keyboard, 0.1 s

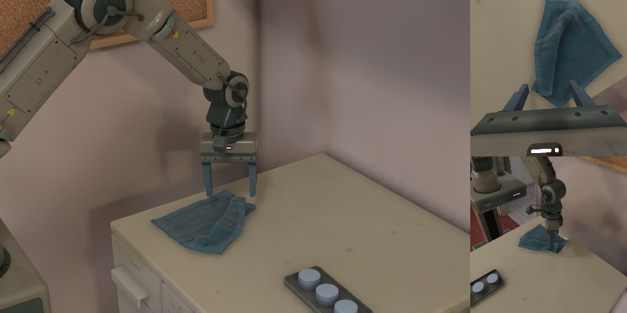R -19 771 1413, 3 100 -1, -100 3 8, 78. Camera 836, -1 44 90, 100 1 0

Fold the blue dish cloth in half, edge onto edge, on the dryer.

> f10 w1 l1
